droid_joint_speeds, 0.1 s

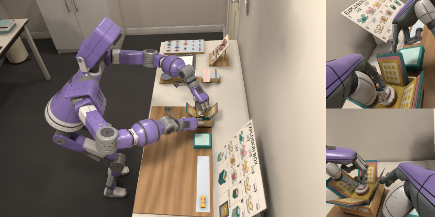R joints -48 118 66 99 99 -18 50, 607 -179 103, 6 70 -71, 100 -8 0, 96, tips 15 -12 123, 23 102 125, 6 106 126, -10 40 66. L joints 112 8 -71 60 74 -55 -4, 667 -93 95, 8 -9 -99, -62 78 -11, 7, tips 16 -44 123, 22 -67 125, 4 -64 125, -10 -40 66. Torso joints 331. Base. Camera 597 -1232 1269, -8 70 -71, 100 2 -10

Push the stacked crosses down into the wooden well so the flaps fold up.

[0.10, 0.08, -0.11, 0.06, -0.25, 0.05, 0.34, 0.00, 0.000, 0.000, 0.000, 0.000, 0.000, 0.000, 0.000, 0.000, 0.000, 0.000, 0.000, 0.000, 0.00, 0.00, 0.00, 0.01, 0.00, 0.00, 0.00, 0.88, 0.000, 0.000, 0.000, -0.008, 0.011, 0.004, 0.007, -0.003, 0.009, 0.000, 0.000, 0.000, 0.000, 0.000, 0.000, 0.00]
